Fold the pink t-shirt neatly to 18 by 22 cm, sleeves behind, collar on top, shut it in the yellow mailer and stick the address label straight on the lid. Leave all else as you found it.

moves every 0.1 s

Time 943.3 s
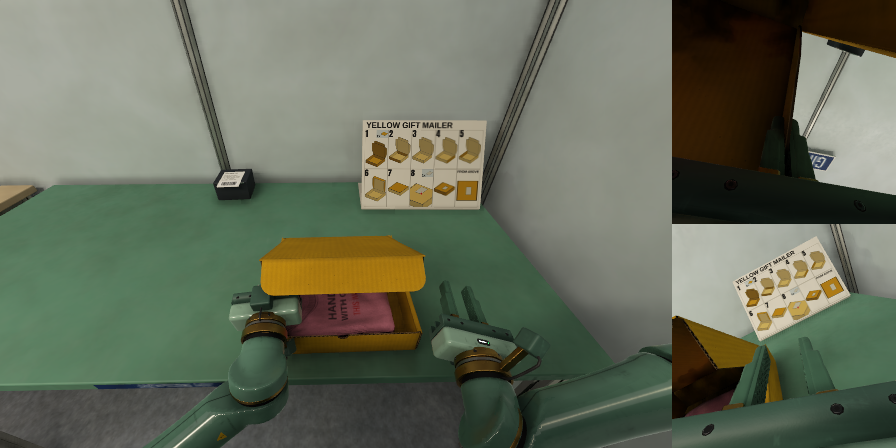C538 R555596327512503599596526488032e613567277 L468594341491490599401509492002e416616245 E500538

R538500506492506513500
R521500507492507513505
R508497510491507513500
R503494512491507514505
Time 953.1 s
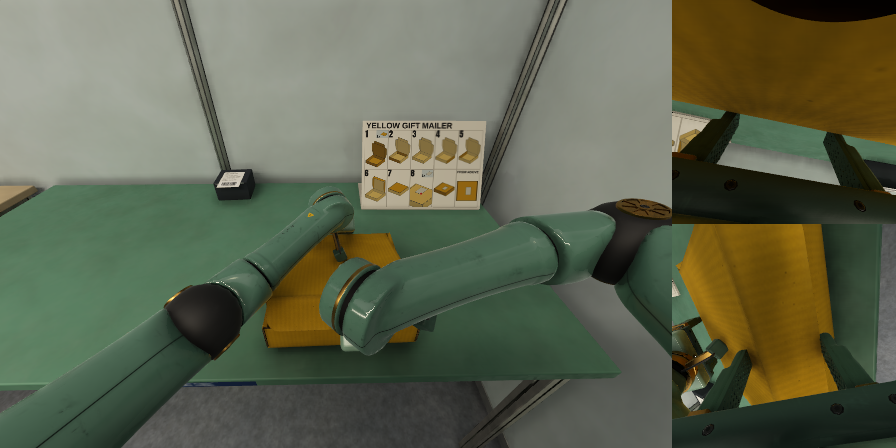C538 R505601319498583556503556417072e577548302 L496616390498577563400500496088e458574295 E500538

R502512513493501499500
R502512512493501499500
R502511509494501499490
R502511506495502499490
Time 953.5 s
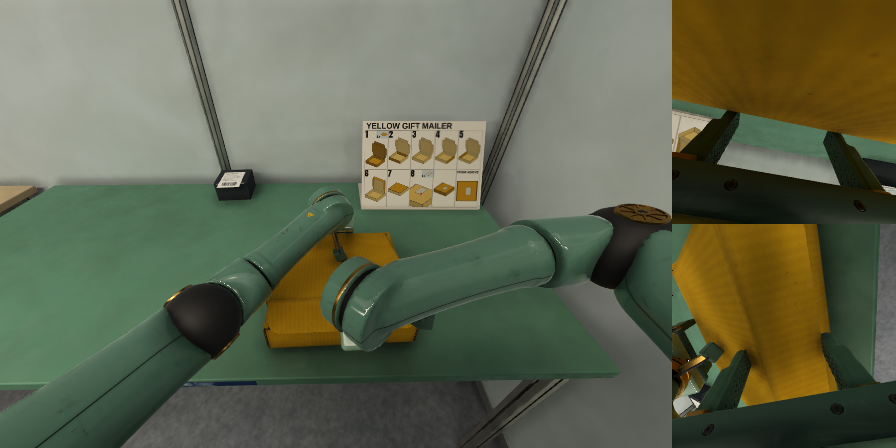C538 R505603319498584554503554416074e578549302 L496616391497577564400500496088e458574296 E500538

R502510505
R502509505495501499510
R502508504495501499508
R501504497
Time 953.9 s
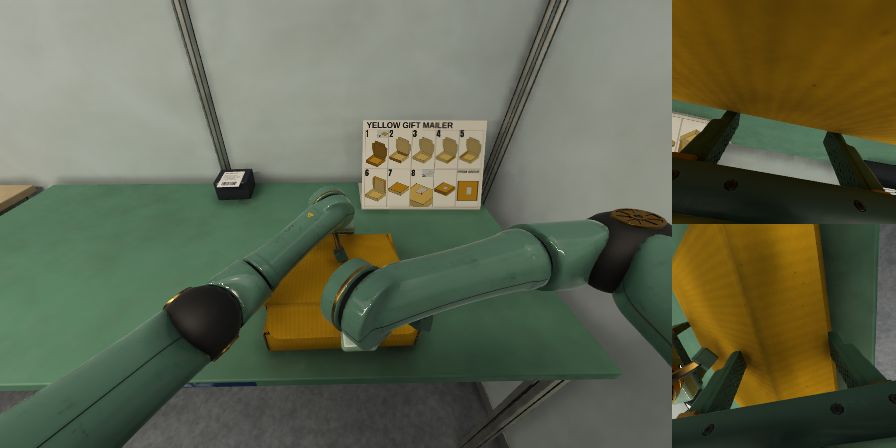C538 R505605319498585552503552415084e578551302 L497616389498578563400500497088e457575295 E500538

R501503495498501500504
R500503495
R500502497
R500502498
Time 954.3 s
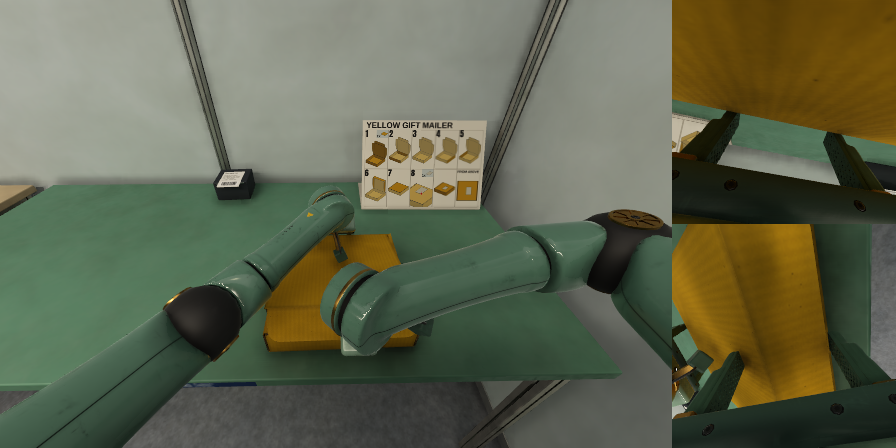C538 R505607318499586551502551414089e578551302 L497616389498578562400500497088e457575295 E500538

R500501498
hold
hold
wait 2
R500500498497500500509
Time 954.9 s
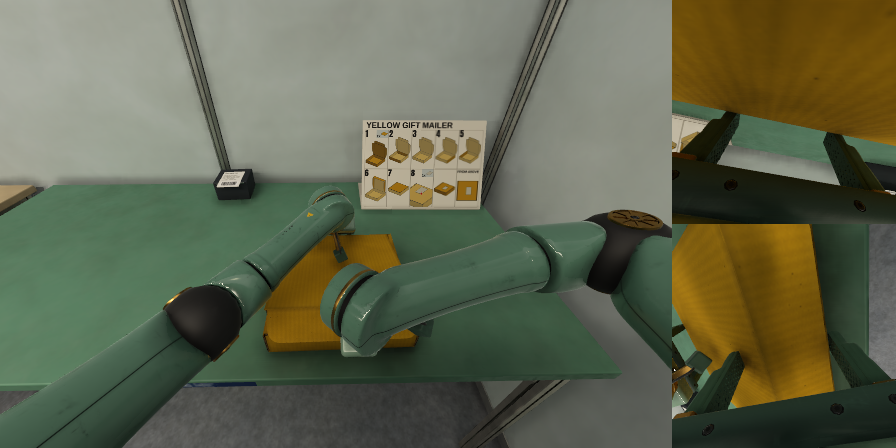C538 R505607318499586551502551414089e578551302 L497616389499578562400500497088e457575295 E500538

R500500496494499500512
R500497495491499500500
R500495496489500500500e503498499
R501493498488500499500
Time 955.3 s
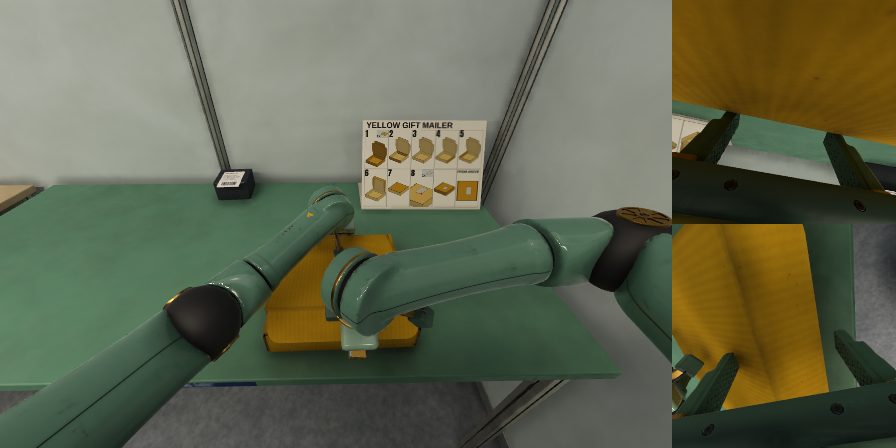C538 R505606316499592540503540408101e579550301 L497616389499578562400500497088e457575295 E500538

R501493499487500499491
R500493501488500500500
R499495502491500500487
R499496503495500500500
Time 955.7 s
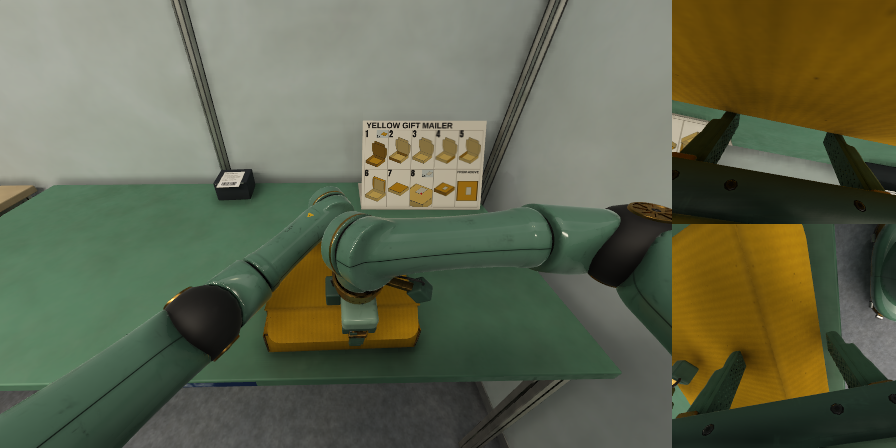C538 R506603317499597524503524403086e579548302 L497617389499578562400500497088e457575295 E500538

R500497503497500500493
R500498504
R500499504500500500494
R500499503
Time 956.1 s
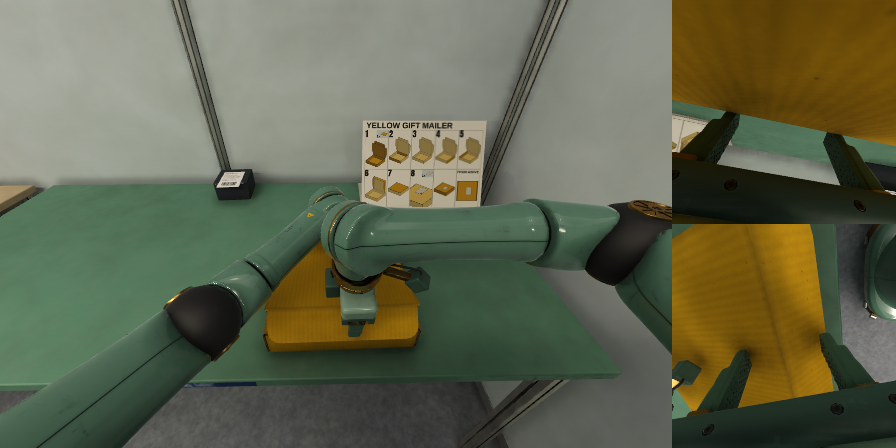C538 R505603318499598521503521402073e579548302 L497617389499578562400500497088e457575295 E500538

R500499503
hold
hold
hold
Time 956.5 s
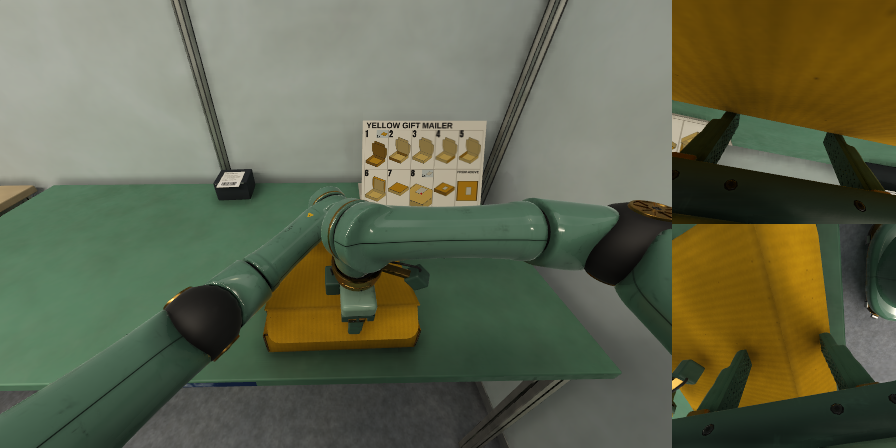C538 R505602319499598522503522402073e579548302 L497617389499578562400500497088e457575295 E500538

R500501500502500500500
R500502500506500500500
R500502501507500500496
R500501501507500500500
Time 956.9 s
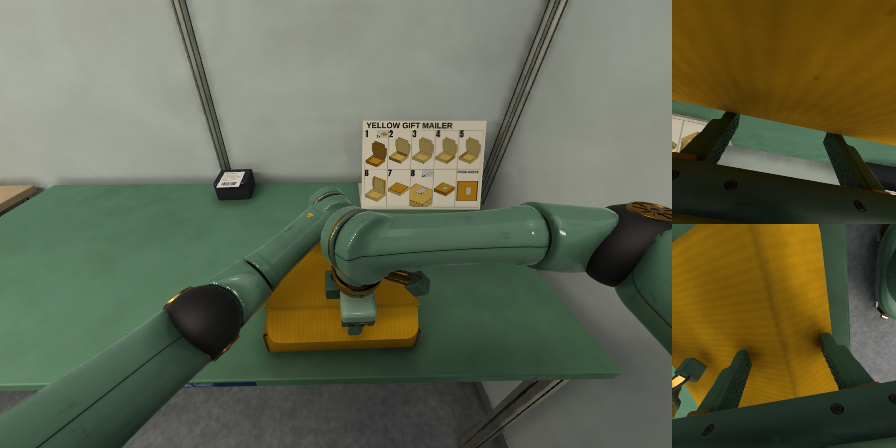C538 R505603320499596528503528404069e579548302 L497617389499578562400500497088e457575295 E500538

R500500502506500500496
R500500502505500500500
R500500503505500500497
R500500502505500500500
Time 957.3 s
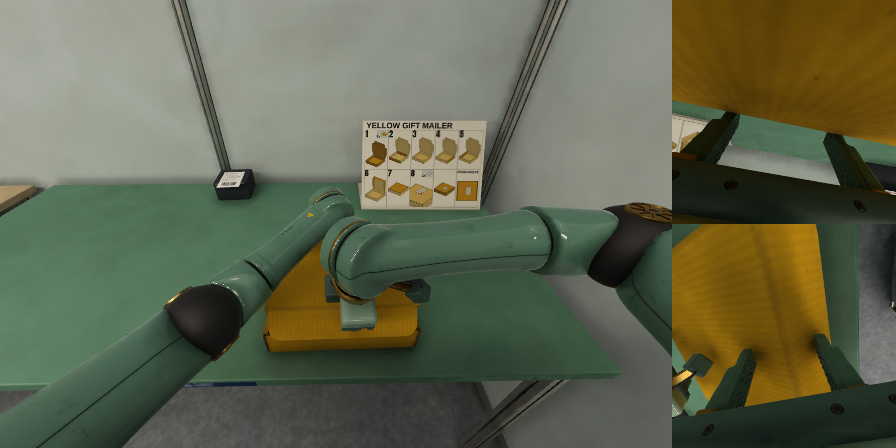C538 R505603320499593535503535407062e579549302 L497617389499578562400500497088e457575295 E500538

R500500503505500500496
R500500503504500500500
R500500503505500500496
R500500503506500500500
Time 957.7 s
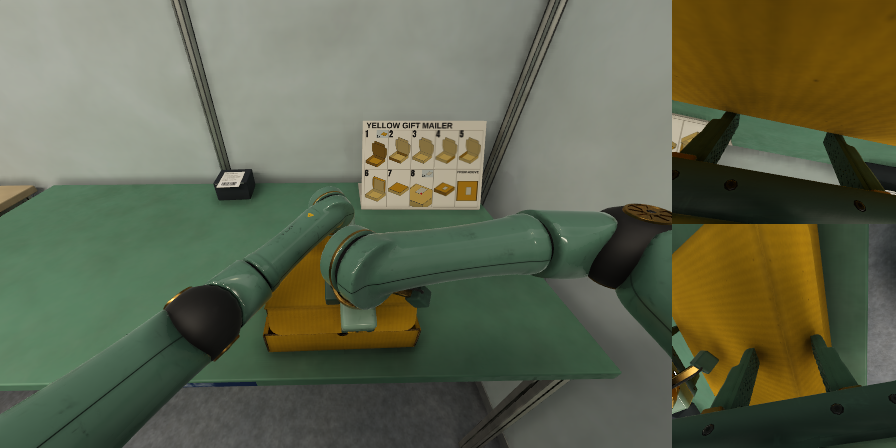C538 R505603321499591542503542409055e579549302 L497617389499578562400500497088e457575295 E500538

R500500503506500501496
R500500503506500501500
R500501503506500500496
R500501503507500500500
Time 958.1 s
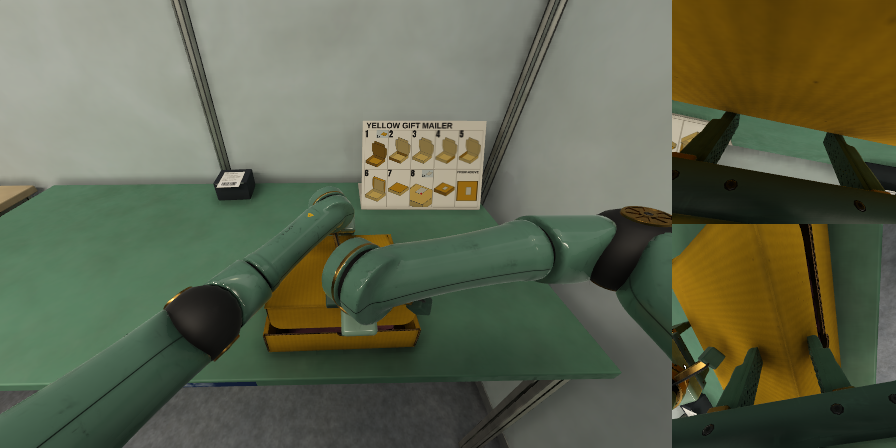C538 R505603322498587549503549413048e579550302 L497617389499578562400500497088e457575295 E500538

R500501503506500500500
hold
hold
hold
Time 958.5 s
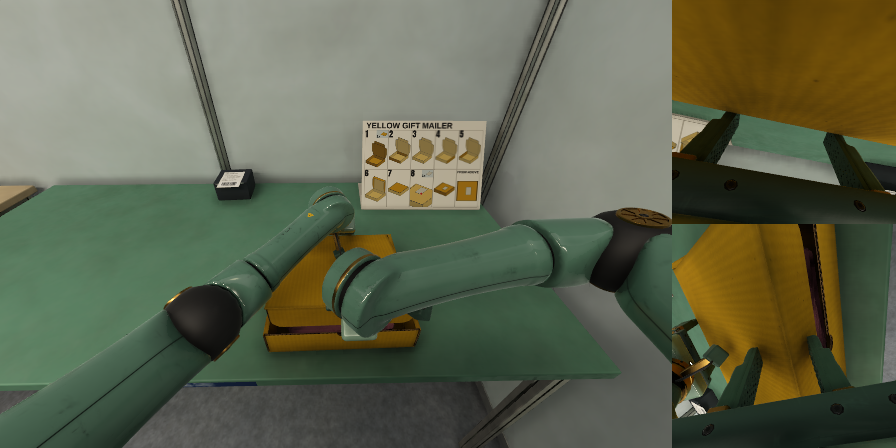C538 R505604322498585553503553415048e579550302 L497617389499578562400500497088e457575295 E500538

R500501502
R500503502502501500500
R500504501
R500505500502500500500
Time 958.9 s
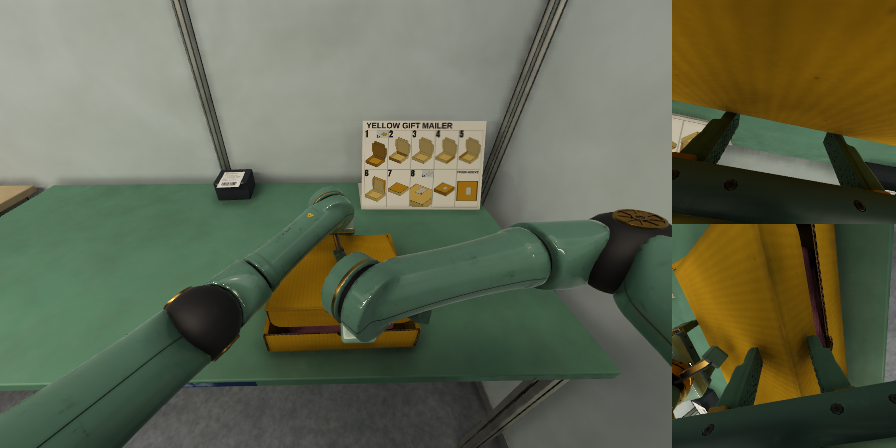C538 R505605322498584554502554416048e578551302 L497617389499578562400500497088e457575295 E500538

R500506500502500500500
R500506500503500500500
R500506500
R500506500
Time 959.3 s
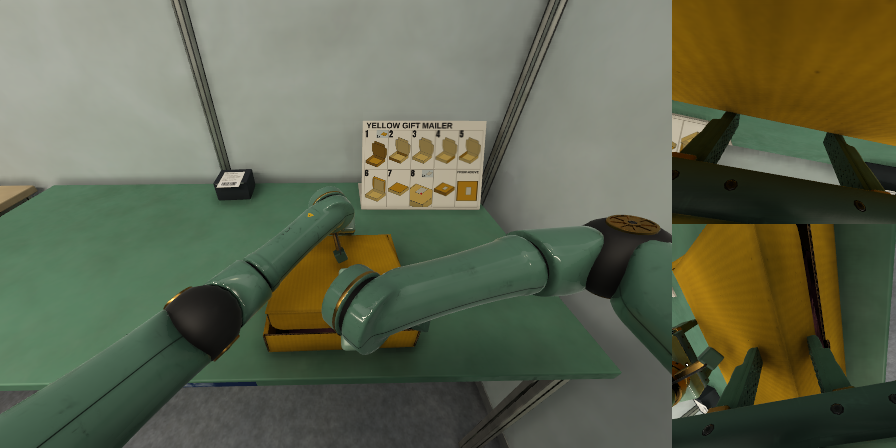C538 R505607322498583556503556417049e578553301 L497617389499578562400500497088e457575295 E500538

R500506499
R500506499
R500505499
hold
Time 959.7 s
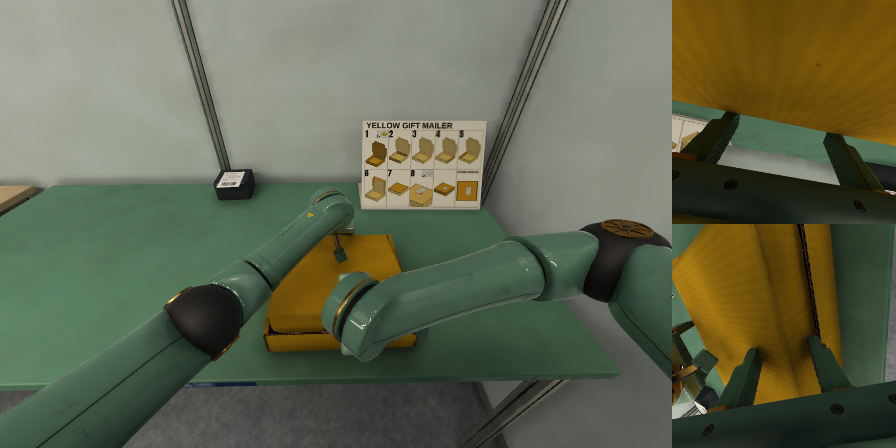C538 R505609322498582557502557418049e578554301 L497617389499578562400500497088e457575295 E500538

hold
hold
R500501499498500499507
R500501498496500499500
R500501497493500500512
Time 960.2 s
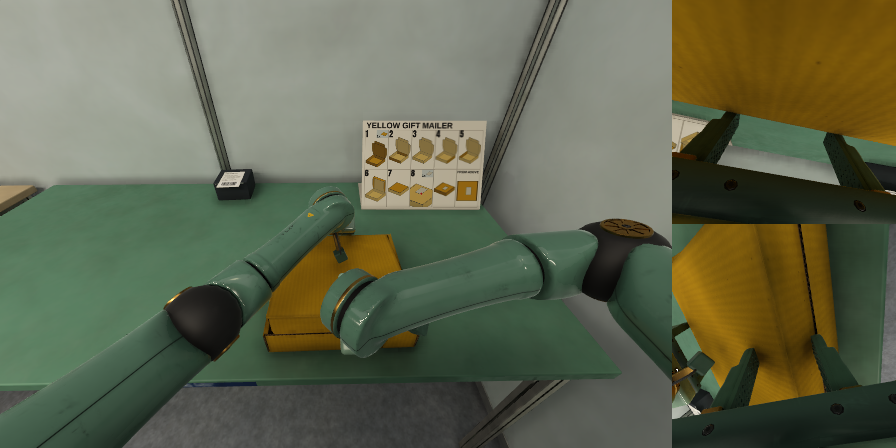C538 R505609321499584553503553416063e578554301 L497617389499578562400500497088e458575295 E500538

R501501495491500500500
R501502495491500500507
R500504494491500500500
R500505494491500500504
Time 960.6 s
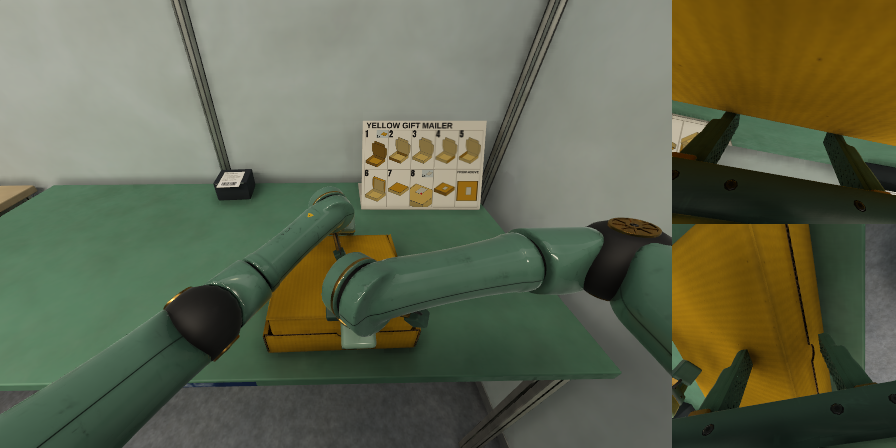C538 R505610319499591542503542409074e579553301 L497617389499578562400500497088e457575295 E500538

R500506494490500500500
R500506496490500500500
R500506497492500499500
R500506497493500499500
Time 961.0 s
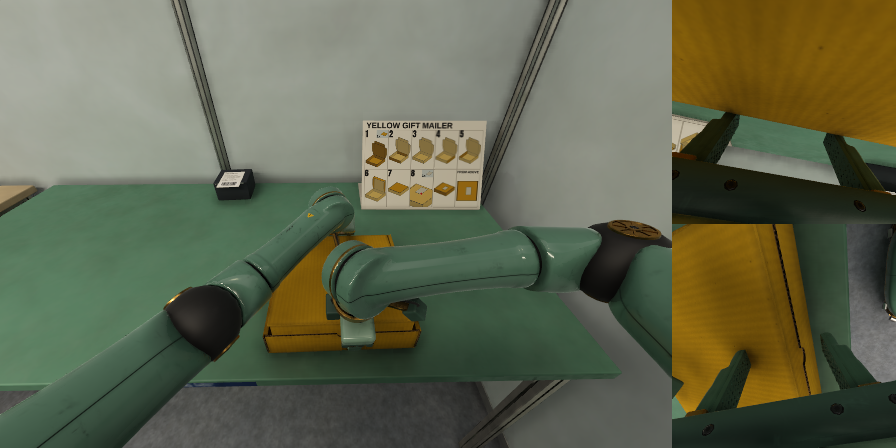C538 R505613318499595530503530405074e579554301 L497617389499578562400500497088e457575295 E500538

R500507498494500500500
R500507498496500500500
R500506499
R500506499
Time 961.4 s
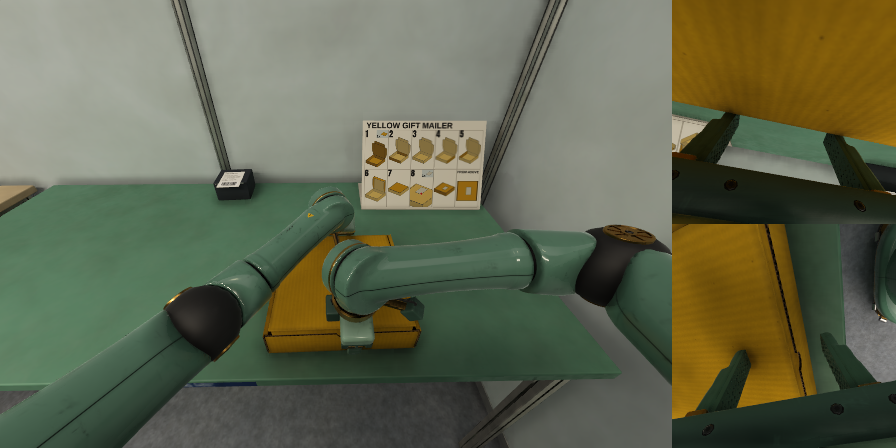C538 R505615317499597526503526403074e578556301 L497617389499579562400500497088e457575295 E500538

R500506499
R500506499
hold
hold
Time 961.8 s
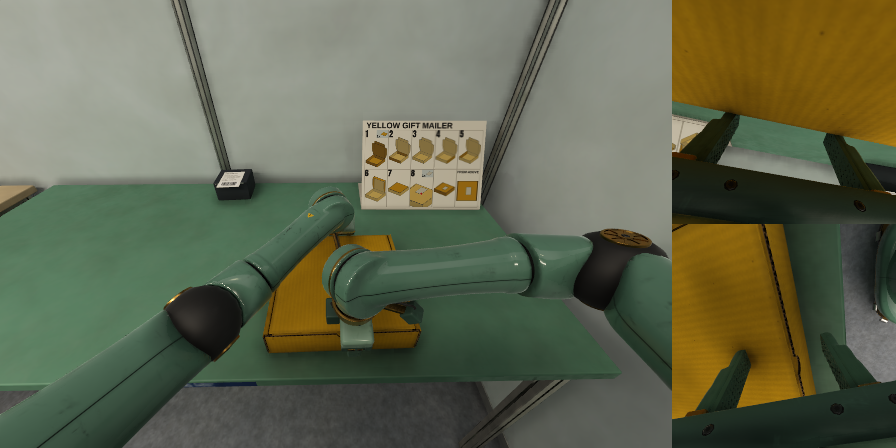C538 R505617317499597526503526403075e578557301 L497617389498579562400500497088e457575295 E500538

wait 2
R500502500
R500503500
R500503500
R500503500
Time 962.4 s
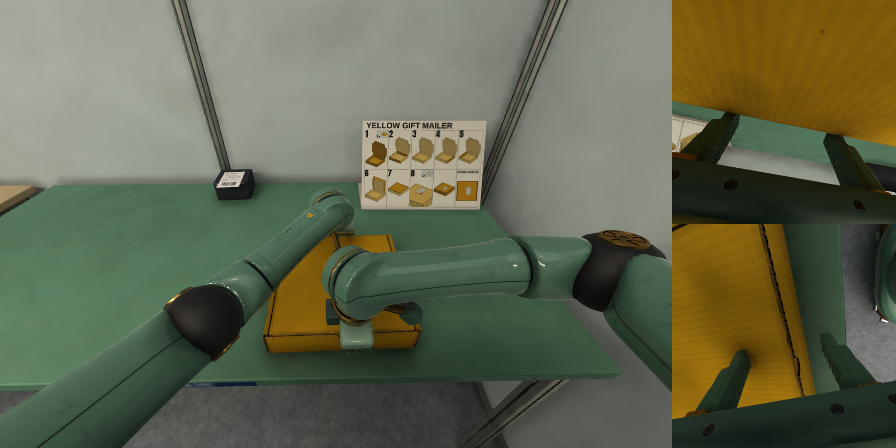C538 R505617317499597526503526403074e578557301 L497617389498579562400500497088e457575295 E500538

R500504500
R500504499
R500503499
R500503500
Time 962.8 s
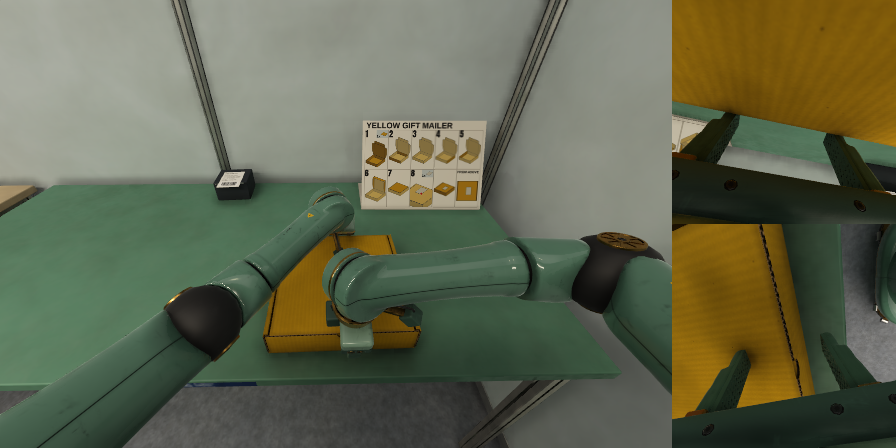C538 R505618317499597526503526403074e578558300 L497617389498579562400500497088e457575295 E500538

hold
hold
R500490498e501497501 L500490499500500500497
R501479497499500500495 L499479498500500501500
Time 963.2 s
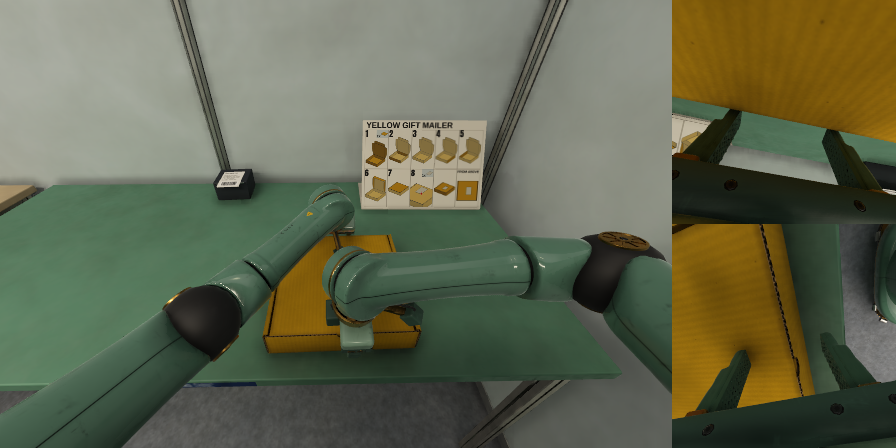C538 R505616316499597525503525403074e578558300 L497614389498579562400500497085e457575294 E500538

R504471500499500500500 L494470497502503506494
R509469503498500500493 L488469495504506511487
R515472506497500500500 L478472494505507514500
R521475509497500500495 L470475494505507515494
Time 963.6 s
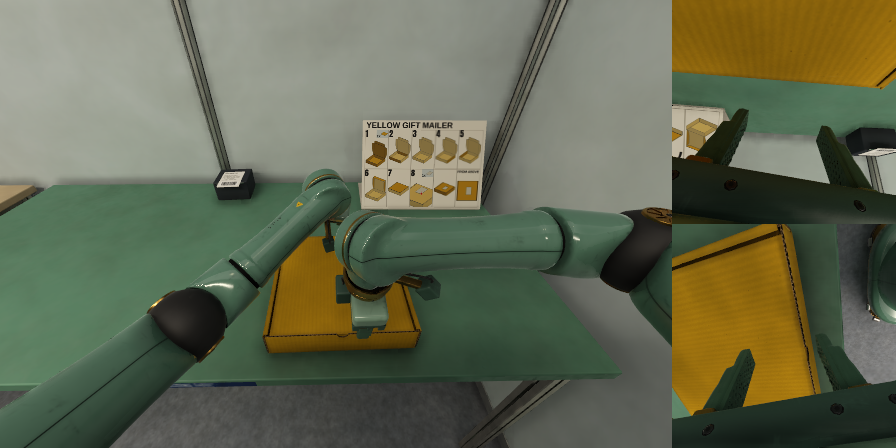C538 R510604318499597523503523403060e582549300 L490602387491574567401484505066e452577295 E500538

R523479510497500499500 L466481495505507515500
R523483510497500499500 L464487496505507515495
R521487511 L463493497505507515500
R519489512499500500496 L464497498505508515495
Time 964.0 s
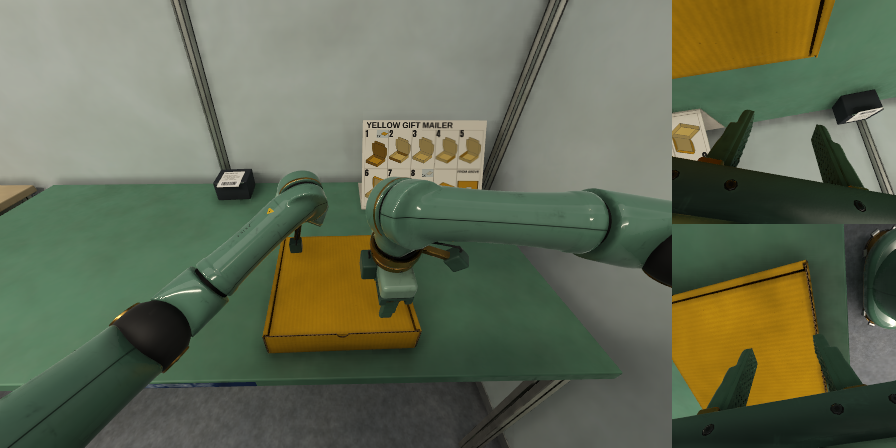C538 R520597323500598519503519402056e591545298 L475597385484566574408463513056e439582293 E500538

R518490512499500500500 L463499498505508515500
R518491512498500500500 L461499499506507514495
R518492513 L460500499506507514500
R518493513499500499497 L460500499505507514495
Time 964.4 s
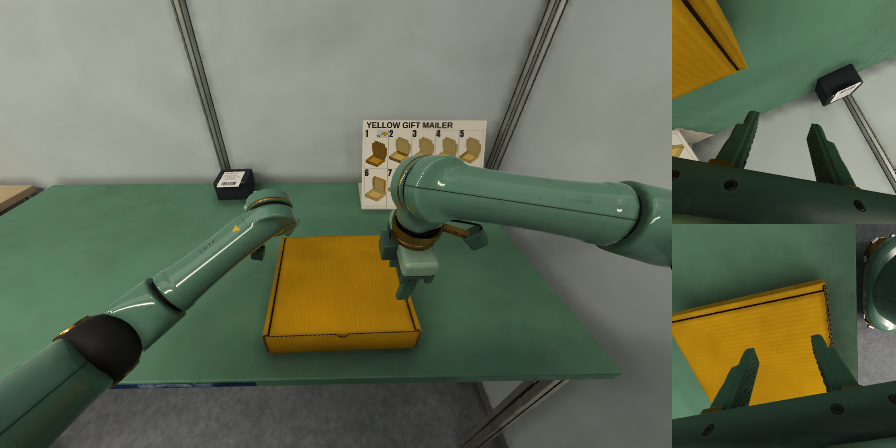C538 R527594329499598517504517402053e596543295 L459597385479555581420443518046e423584290 E500538

R517493513499500499500 L460500499505507514500
R517494513498501500500 L460500499505508514495
R515495512 L461500499505508515500
R514496512499500500496 L463500500506507515497
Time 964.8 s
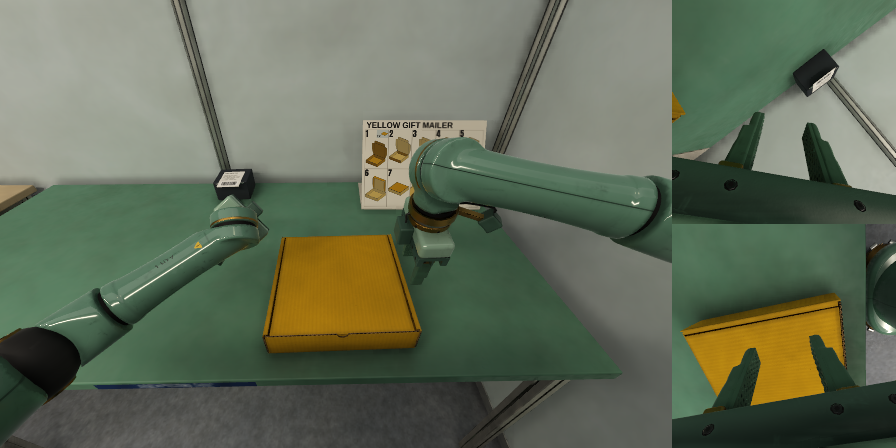C538 R534591334500599515503515401049e599543293 L442597385478544587437426521038e407583285 E500538

R513497511 L465501500506507514500
R511498510499500500500 L467502500505508514497
R510498509 L468504500505508514500
R510498509499500499500 L470506501506507514497
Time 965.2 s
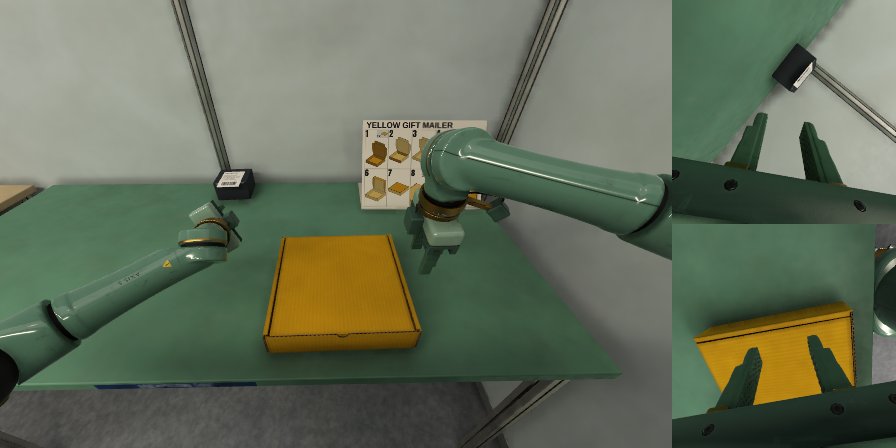C538 R539590339500599514503514401049e601543293 L428599385480532592456413521032e394579278 E500538

R510498509 L471509501506507514500
R509498509499500500497 L471511501505507514500
R509499509 L472512500505508515500
R508499508500500500497 L473513500506508515495
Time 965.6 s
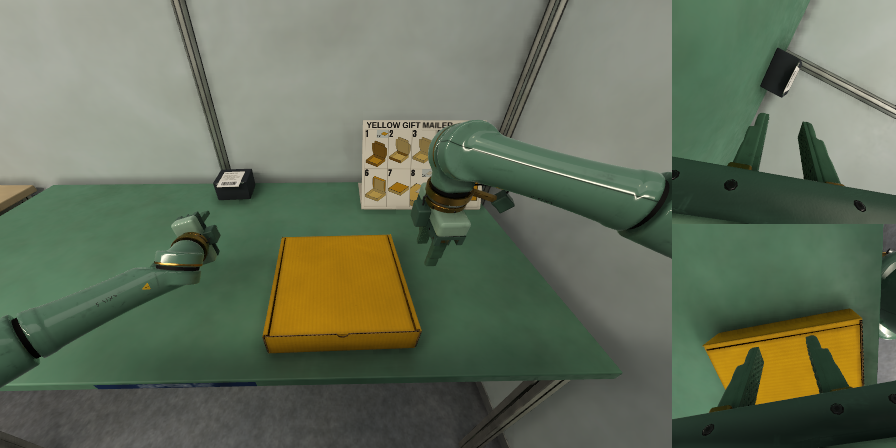C538 R543590343500599512503512401045e601543293 L416604386484521597478404517027e387578273 E500538

R507499507500500500500 L475515501506507514500
R506499507 L477515501505507513500
R504499506499500500500 L481513501504506511500
R503499504 L487509500503504508500
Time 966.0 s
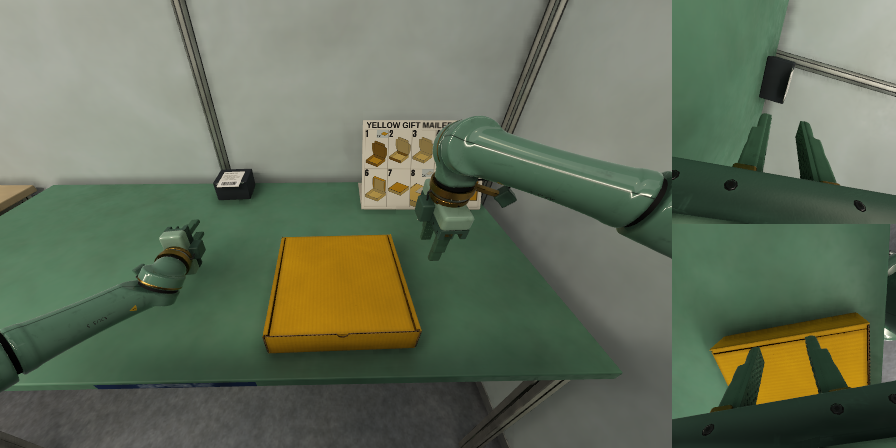C538 R545590346500599511504511401045e600543293 L407610386491512599497401511027e385579269 E500538

L494505500502502504500
hold
hold
hold
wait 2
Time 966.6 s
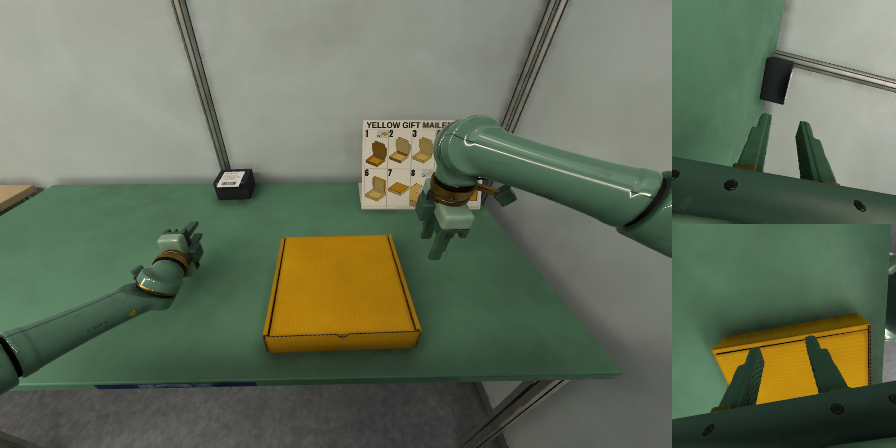C538 R545590346500599511504511401045e600543293 L406611386491510599499401510027e385579269 E500538

L501498499
hold
hold
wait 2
B502500500
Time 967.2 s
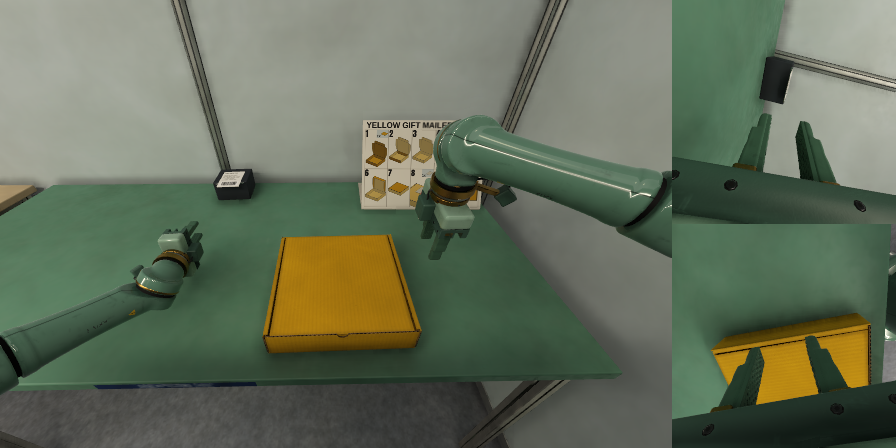C538 R545590346500599511504511401045e600543293 L406611386491510599499401510027e385579269 E500538

B505500500
B508500500
B511500500
B513500500
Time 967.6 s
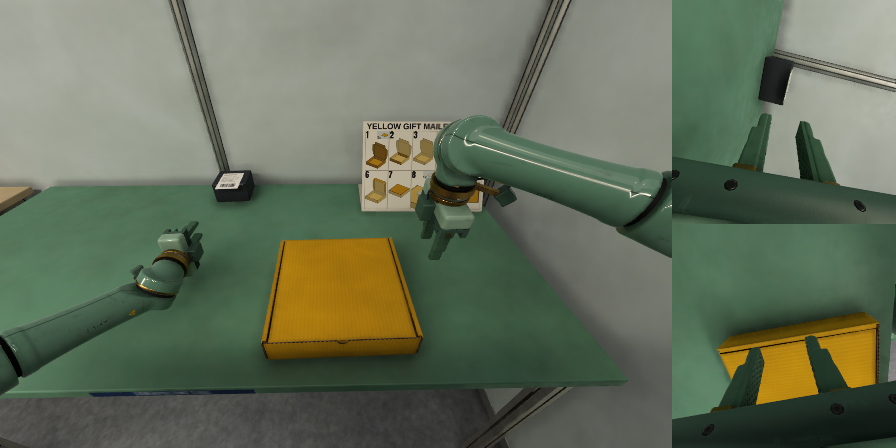C538 R545590346500599511504511401045e600543292 L406611386491510599499401510027e385579268 E500538

B515500500
B518500500
B520500500
B521500500
